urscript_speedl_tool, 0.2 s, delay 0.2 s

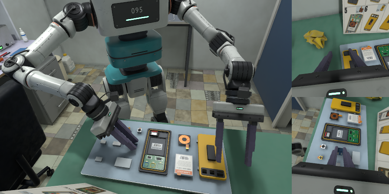R -77 552 421, 55 83 -10, -17 -1 -98, 21. L 229 496 308, -12 78 -62, -98 0 18, 70. Base. Camera 585, -3 62 78, 100 6 0

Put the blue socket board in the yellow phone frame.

speedl(in_tool([0.065, -0.021, -0.034, 0.00, 0.00, 0.00]), a=5) # right
rq_move(219) # right
speedl(in_tool([0.000, 0.000, 0.000, 0.00, 0.00, 0.00]), a=5) # left
rq_move(116) # left
set_base([0.000, 0.000, 0.00])
